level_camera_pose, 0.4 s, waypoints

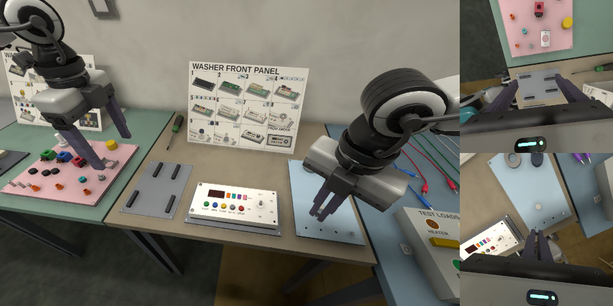R 192 362 185, 0 100 0, 70 0 -72, 7. L -289 303 323, 0 100 0, 14 0 99, 101. Base. Camera 451, 0 70 71, 100 0 0
R548590296500600500570500428007 L428576331500600500514500599101 B500500500

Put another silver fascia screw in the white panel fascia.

R540590297500600500598500482000
